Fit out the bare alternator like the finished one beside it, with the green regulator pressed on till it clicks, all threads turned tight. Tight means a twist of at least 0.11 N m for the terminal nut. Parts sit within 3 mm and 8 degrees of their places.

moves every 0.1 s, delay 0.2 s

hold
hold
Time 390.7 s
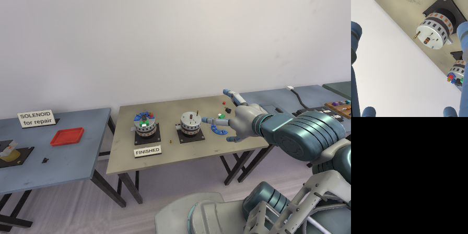C543 R552582340486556581402503481161t500407658i593500658m500593658r407500658e533574241

Re494499508
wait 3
B501500499
B505500491
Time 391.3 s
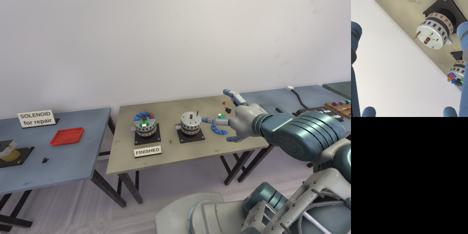C543 R552582340486556582402503481161t500407658i593500658m500593658r407500658e532574243

B512500476
B521499458
B529499444
R501500501 B533498436
B535498433
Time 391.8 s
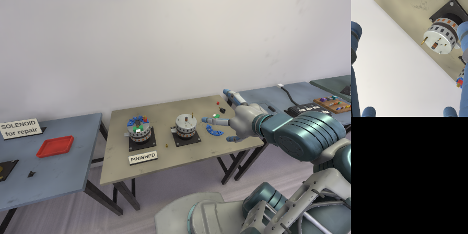C543 R552582340486556582402503481161t500407658i593500658m500593658r407500658e533574241

B534498435
B530498443
R500500500 B524499454
R500500499 B517499470
B508500487
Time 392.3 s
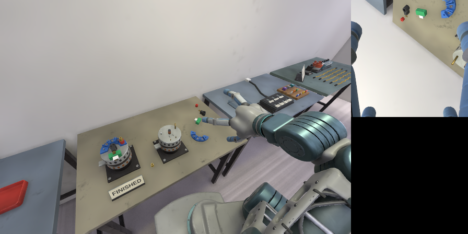C543 R552582340486556581402503481161t500407658i593500658m500593658r407500658e533573241

hold
hold
R500500501 B500500499
R501499506500500502500
R503497515500500507500e511492503
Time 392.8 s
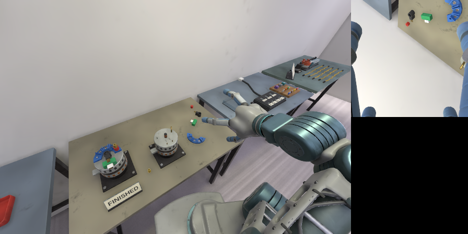C543 R552582340486556582402503481161t500407658i593500658m500593658r407500658e532574243

R505496527501501512500e520486506
R505498540500502516500e527481511
R505505552498503518500e532477519
R504515562495505519500e536475529
R500529569491507518500e536475539
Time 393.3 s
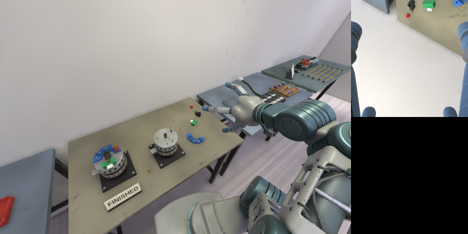C543 R553581354477553581403484483161t500407658i593500658m500593658r407500658e540568246

R493545570488509515500e532477548
R486559566486509510500e525480555
R480569557485509503500e516483560
R477573545484508497500e506487561
R476571532486506493500e497490558
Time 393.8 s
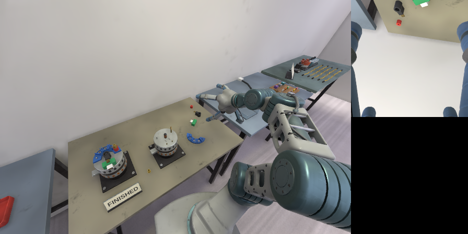C543 R550603388471562573410457501161t500407658i593500658m500593658r407500658e557554269

R478563520488505490500e490494551
R482550512491503489500e487496542
R487536506494502490500e487498531
R493522502496501493500e490499519
R497510500e495500508
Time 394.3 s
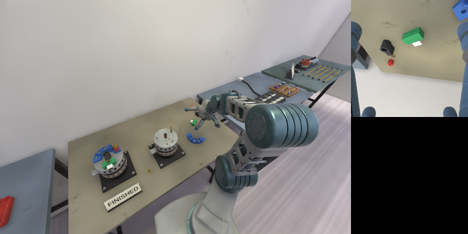C543 R540635401487580558405472516161t500407658i593500658m500593658r407500658e556550298

Re499501502
R500500500500500499500
hold
R499500501500500500500t500502500i498500500m500498500r502500500
R499501505498502502500t500512500i488500500m500488500r512500500
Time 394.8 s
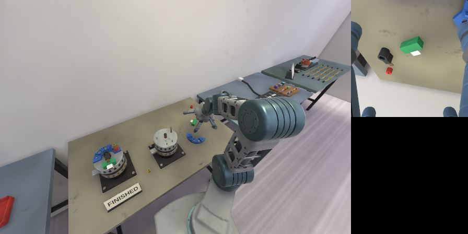C543 R538639401491582556404478517161t500407658i593500658m500593658r407500658e553549303

R498503511496506503500
R497505515492511505500t500511499i489500499m500489499r511500499
R497505517488515507500t500511499i490500499m500490499r510500499
R498505517485519508500t500512500i489500500m500489500r511500500
R498506516484522508500t500513500i488500500m500488500r512500500
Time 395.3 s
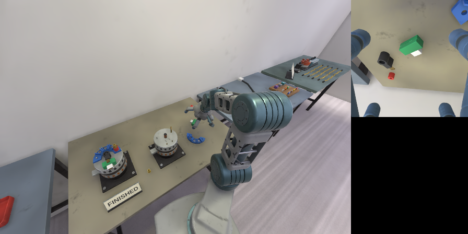C543 R537641407493587548410474534136t500423657i578500657m500578657r422500657e550550312

R497507515484524507500t500513500i488500500m500488500r512500500
R498508514484524506500t500512500i488500500m500488500r512500500
R498509514484524504500t500512500i488500500m500488500r512500500
R498511513484524503500t500512500i488500500m500488500r512500500
R498513511485524502500t500512500i488500500m500488500r512500500
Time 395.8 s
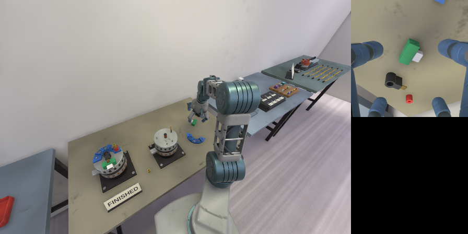C543 R536645413496597525433479571102t500442657i562500658m500562658r438500658e545553328

R499515509486522500500t500512500i488500500m500488500r512500500
R499516507490517499500t500511500i488500500m500488500r512500500
R499517504494511499500t500505500i488500500m500488500r512500500
R500512501497506499500t500504500i495500500m500495500r505500500
R501505500499502500500t500502500i495500500m500495500r505500500
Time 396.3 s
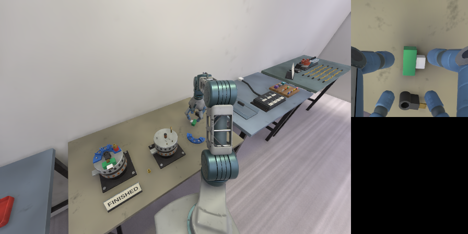C543 R536653417500600502465498594065t500460657i544500658m500544658r456500658e540562347

Rt500506499i493500498m500493498r507500498
Rt500501500i498500500m500498500r502500500
Rt500499500
R500508501
R500519502
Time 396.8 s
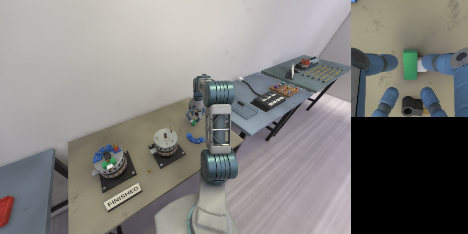C543 R536655417500600500468500595053t500464657i536500657m500536657r464500657e539563350

R500526502
R500527500
R500518499
R500507500
hold
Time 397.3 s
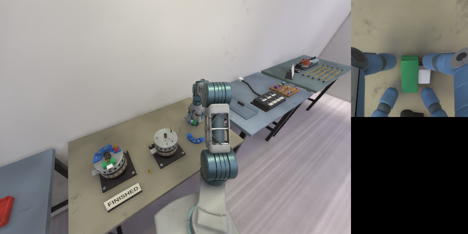C543 R536665418500600500468500595056t500463657i537500658m500537658r463500658e539566354

hold
Rt500504500i495500500m500495500r505500500
hold
Rt500504500i495500500m500495500r505500500
Rt500504500i495500500m500495500r505500500
Rt500504500i495500500m500495500r505500500
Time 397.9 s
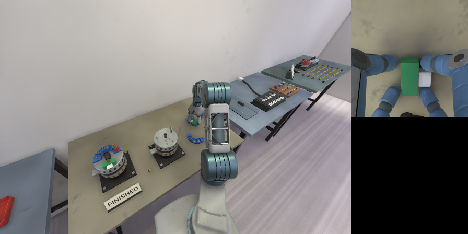C543 R536666418500600500468500595049t500466657i534500658m500534658r466500658e539567354

Rt500504500i495500500m500495500r505500500
Rt500504500i495500500m500495500r505500500
Rt500502500i500500499m500499500r500500499
Rt500506497i488500495m500489495r511500495
Rt500515493i474500488m500475488r525500488
Rt500522488i463500479m500464478r536500479
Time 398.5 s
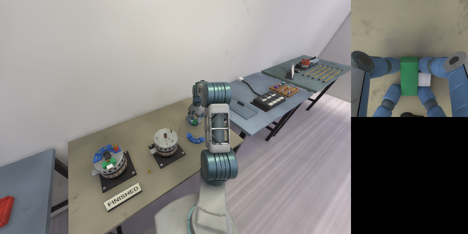C543 R536666418500600500468500595039t500471658i529500658m500529658r471500658e539567354

Rt500521489i464500478m500464478
hold
hold
R500496500t500519491
R500485500
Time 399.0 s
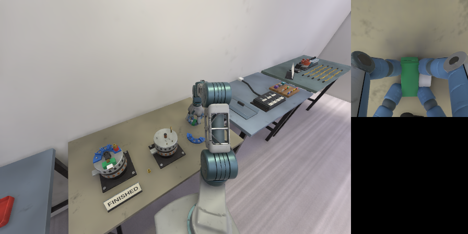C543 R536666418500600500468500595033t500475655i527500657m500527657r475500656e539567354

R498470498500496500500
R494455491500486500500
R489448483500475500500
R483449472500466499500
R478456464500461499500
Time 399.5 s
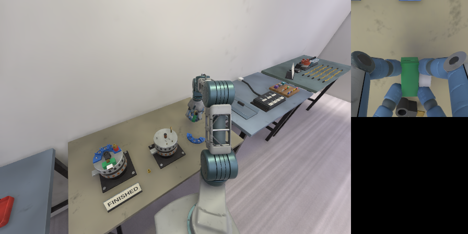C543 R534652415500600500456500590033t500475655i527500657m500527657r475500656e539563349

R475464461499459500500
R475470460499459500500
R476474461499459500500i464501478m501464478r533501481
R476476461499459500500e507492469
R476477462499459500500i464501478m501464478r533501481
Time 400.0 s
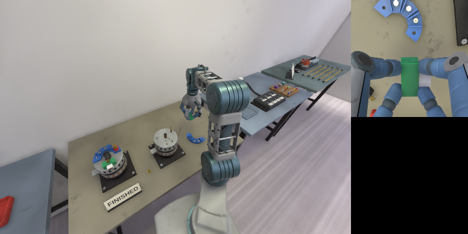C543 R522631397500600501408500539033t500475655i527500657m500527657r475500656e538553329

R477477463499458500500i464501478m501464478r533501481
R476477463499458500500i464501478m501464478r533501481
R476477462499459500500t500518491i464501478m501464478r533501481
R476476461499459500500i464502478m501464478r532502481
R474477459499458500500i464502478m501464478r532502481
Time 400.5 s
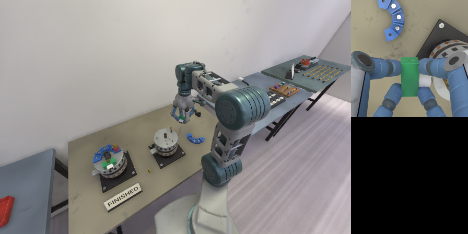C543 R510619377500600501406500466033t500475655i527500657m500527657r475500656e542550313

R471484455499458500500i464502478m501464478r532502481
R471497454499460499500i464502478m501464478r532502481
R476520462499464499500i464502478m501464478r532502481
R483538475499470500500i464502478m501464478r532502481
R492539488499480501500i464502478m501464478r532502481
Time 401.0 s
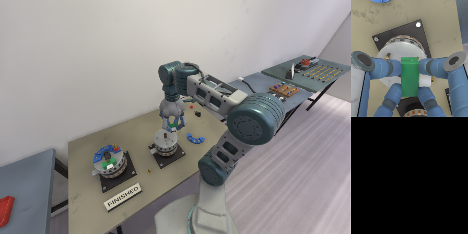C543 R496613355500600501453501412033t500475655i527500657m500527657r475500656e547550304

R498530495499490501500i464502478m502464478r532502481
R500516499i464502478m502464477r532502481
R500505500500499500500t500518492i464502478m502464477r532502481
Ri464502478m502464477r532502481
Ri464502478m502464478r532502481
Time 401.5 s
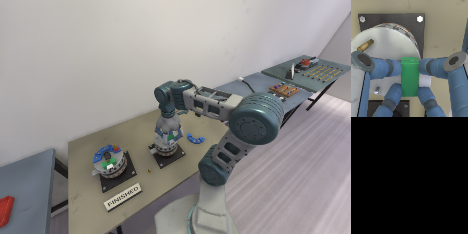C543 R493627350500600500477500403033t500475655i527500657m500527657r475500656e548550304

Ri464502477m502464477r532502481
R500501500i464502477m502464477r532503481
R500503500i464502477m502464477r532503481
R500504500i464503478m502464477r532503481
R500504500i464503478m502464477r532503481
R500504500i464503478m502463477r532503481
R500505500i464503478m502463477r532503481
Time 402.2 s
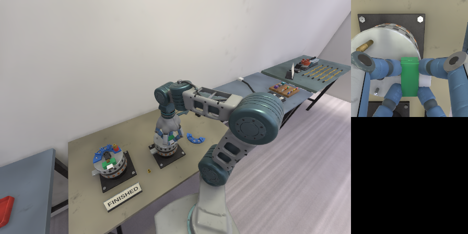C543 R493628350500600500477500403033t500475655i527500657m500527657r475500656e548550304

R500505500i464503478m502463477r532503481
R500505500i464503478m502463477r532503482
R500504500i464503478m502463477r532503482
R500504500i464503478m502463477r532503482
R500505499i464503478m502463477r532503482
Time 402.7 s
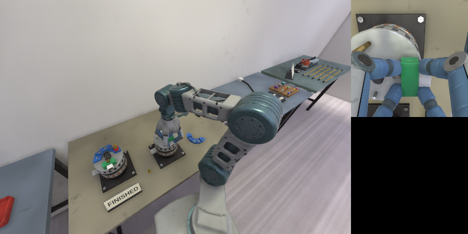C543 R493631350500600500477500403033t500475655i527500657m500527657r475500656e547550305

R500505499i464503478m502463477r532503482
Ri464503478m502463477r532503482
R500500500i464503478m502463477r532503481
Rt500517492i464503478m502463477r532503482
Ri464503478m502463477r532503482
Ri464503478m502463477r532503482
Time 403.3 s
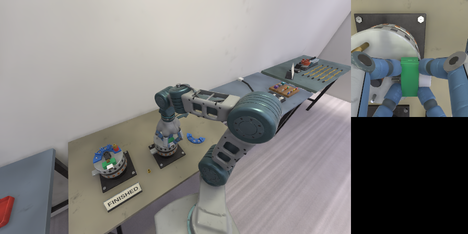C543 R493632350500600500477500403033t500475656i527500657m500527657r475500656e547550305

Ri464503478m502463477r532503482
Ri464503477m502463476r532503481
R500502500i464503478m502463476r532503482
R500505500i464503477m502463476r532503481
R500508500i464503477m502464477r532503481
R500511500i464503478m502464478r532503482
R500513500t500520490i465500480m500466480r533500480
R500514500
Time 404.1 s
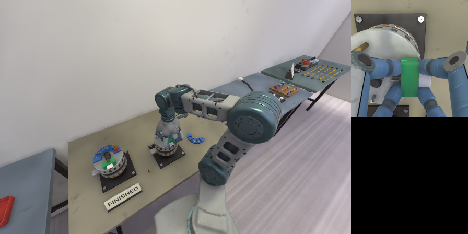C543 R493633350500600500477500403033t500475655i526500656m500526657r475500656e547550305

R500516500
hold
R500514500
R500509500
R500505500
R500501500
R500499499
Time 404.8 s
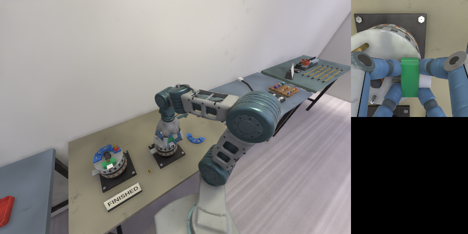C543 R493633350500600500477500403033t500475655i527500656m500526656r475500656e546550306

R500498499
hold
hold
R500500500500500500500
hold
hold
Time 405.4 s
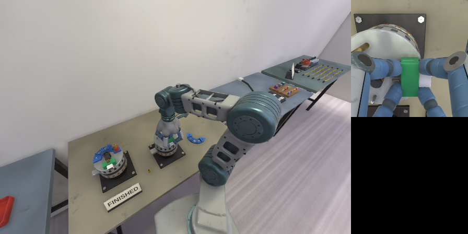C543 R493633350500600500477500403033t500475655i527500657m500527657r475500656e547550305

hold
Rt500514494i474500487m500474487r524500488
Rt500504498i492500497m500492497r507500497
Rt500499500i501500500m500501500r499500500
Rt500497500i503500500m500503500r497500500
Rt500495500i506500500m500505500r494500500
Rt500493501i507500500m500507500r492500500
Rt500492501i506500500m500506500r492500500
Rt500496501i503500500m500503500r496500500
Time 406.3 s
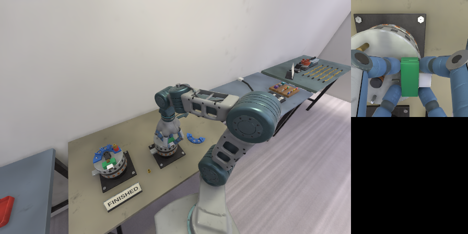C543 R493633350500600499477500403043t500470656i532500657m500531657r470500657e547550305

R500497500t500499501r499500501
R500487500
R503478502
R516476510500501500500
R531481519500502500500
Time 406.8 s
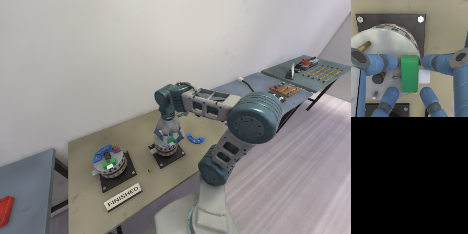C543 R493629350500600500477500403052t500465657i536500657m500536657r464500657e547550305

R543493526500503500500
R547506529500504500500
R547517530500505500500
R545525528501505500500
R540535525501505499500
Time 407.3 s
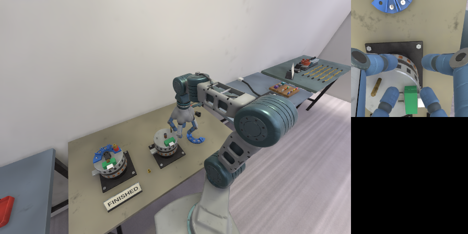C543 R512625362500600499472499404052t500465657i536500657m500536657r465500658e551550302

R532543520501505499500
R521548514501504500500
R512547507501503500500
R505538502
R501527500501501499500
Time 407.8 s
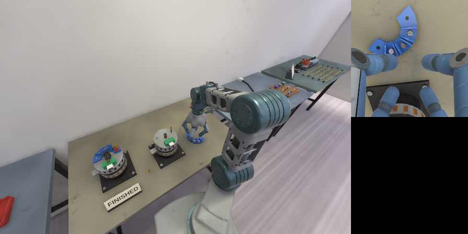C543 R529646372499600499464499407052t500465657i536500657m500536657r465500658e551550310

R500514500
R499505500
hold
hold
Rt500486500i491500502m500501501r510500501
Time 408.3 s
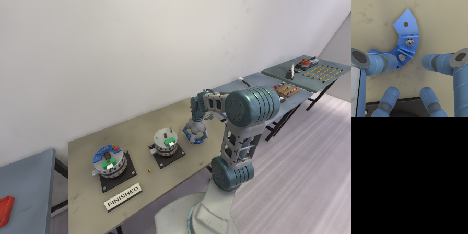C543 R530655372500600500463500407052t500465657i536500657m500536657r465500658e549550316

hold
Ri490500500m500501500r511500500
Ri492500499r507500499
hold
hold
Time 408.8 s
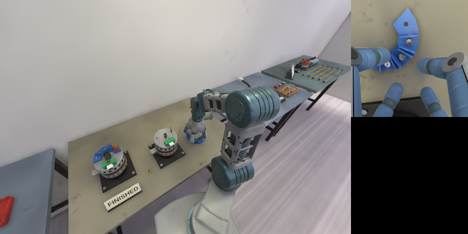C543 R530655372500600500463500407066t500451658i526500658m500537658r475500658e549550315

hold
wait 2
R500511500
R500522500
R500527500
R500524500
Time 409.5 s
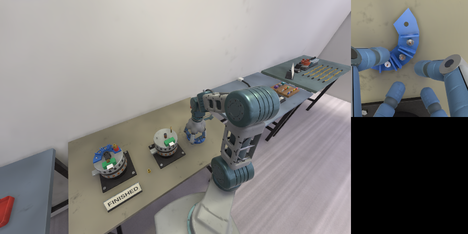C543 R530657373500600500463500407067t500451658i522500658m500537657r478500658e549551317

R500514500
R500505500
hold
hold
Rt500511500
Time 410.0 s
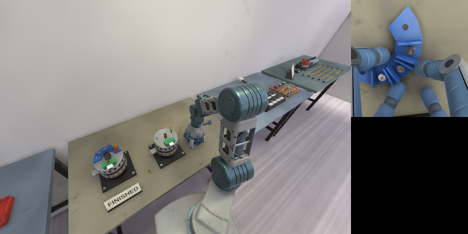C543 R530667372500600500463500407067t500451658i522500658m500537657r478500658e547552323

Rt500519500
hold
Rt500518499
Rt500523496i499500499
R500501499499500501500t500526493
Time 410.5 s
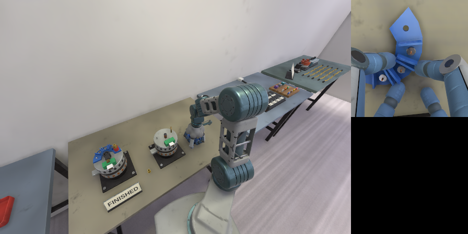C543 R530666373500600501463501407055t500463659i523500658m500537657r477500658e547552322

Rt500529489i498500498r502500499
Rt500530485i497500498r504500498
R499503498t500528486i496500498r506500497
hold
hold
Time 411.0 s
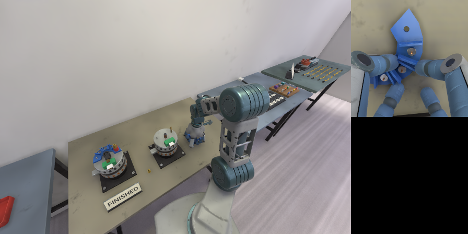C543 R530666373500600501463501407051t500466660i524500657m500537657r476500658e547552322

hold
R500490499
R500477500499502500500
R500460501499512500500
R499450500499524500500
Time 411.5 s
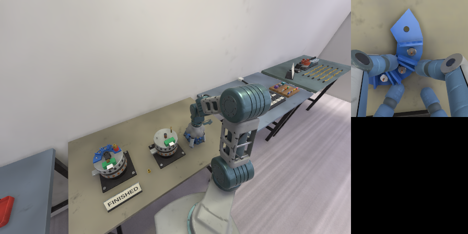C543 R530663372500600500463500407052t500466659i523500657m500537657r476500658e547552321

R497447500500533500500
R494450500500537500500
R488456500499538500500
R483461500499539500500
R477466501500539500500
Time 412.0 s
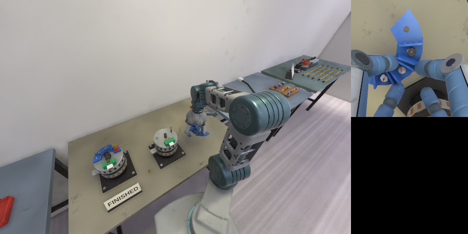C543 R528638372500600501422500437052t500466659i523500657m500537657r476500658e550549308

R473471500500538500500
R469476500500538500500
R467480501499538500500
R464484501499538500500
R462487500500538500500e482500509
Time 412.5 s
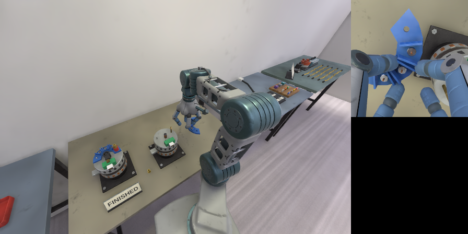C543 R514623372500600500400500502052t500466659i523500657m500537657r476500658e544550306

R458489500500539500500
R456490500500538500500
R452493501500536500500
R452496500500532500500
R464503500500522501500
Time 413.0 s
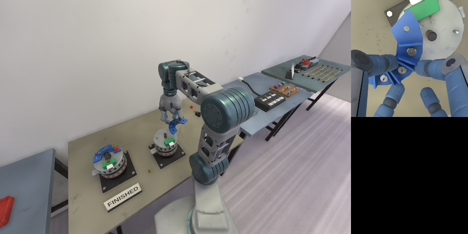C543 R493616373501600500425501566052t500466659i523500657m500537657r476500658e532549311

R478510500500512501500
R491508500500505500500
R497503500
hold
R501499500501500501500
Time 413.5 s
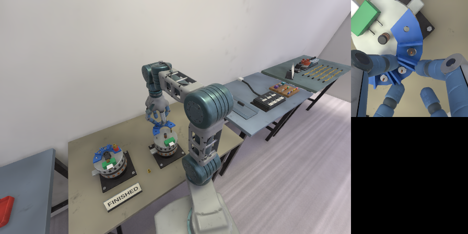C543 R479619373501600499447501585052t500466659i523500657m500537657r476500658e522550315

hold
R500499500500500500500
R500500500
hold
R501501500
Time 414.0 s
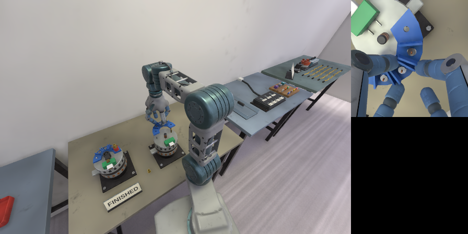C543 R479618373500600500447500585052t500466659i523500657m500537657r476500658e522550315

R501502501500501500500
R500503501
R500504500
R500505499
R500505500
